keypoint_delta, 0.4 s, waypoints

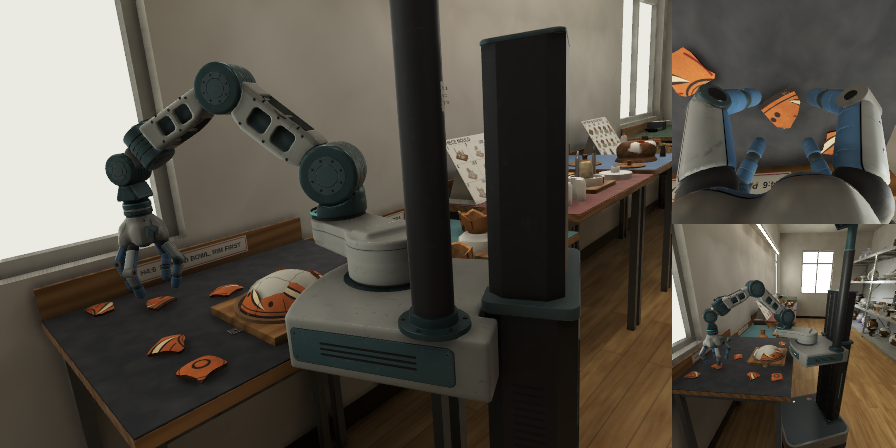R -452 313 987, 0 100 1, -99 0 16, 86, tips 0 -52 157, 52 0 157, 0 53 157, -52 0 158. Base. Camera 371, -2 22 98, 99 11 0

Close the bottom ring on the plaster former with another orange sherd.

R501521500490501504511501501t500505500i495500500m500495500r505500500 B500500500
